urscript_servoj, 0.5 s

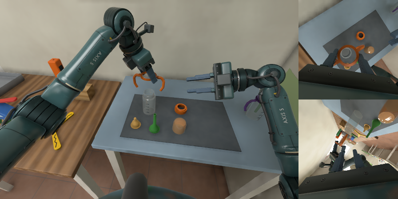R joints 24 32 2 108 -84 81 89, 478 -176 201, 30 91 -30, -71 0 -70, 29. L joints 71 3 -43 77 -122 100 -5, 552 -38 199, 20 -37 -91, -87 -49 1, 61. Torso joints 392. Base. Camera 113 -7 473, 74 -6 -67, -8 -100 0
servoj([0.4257, 0.5607, 0.0317, 1.8773, -1.4638, 1.4119, 1.5607]) # right
rq_move(187) # right
servoj([1.2331, 0.0565, -0.7590, 1.3391, -2.1320, 1.7517, -0.0952]) # left
rq_move(113) # left
set_torso([0.392])
set_base([0.000, 0.000, 0.0000])

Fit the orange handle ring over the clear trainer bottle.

servoj([1.2138, 0.0587, -0.7726, 1.3340, -2.1409, 1.7294, -0.0987]) # left
rq_move(122) # left
set_base([0.000, 0.000, -0.0001])
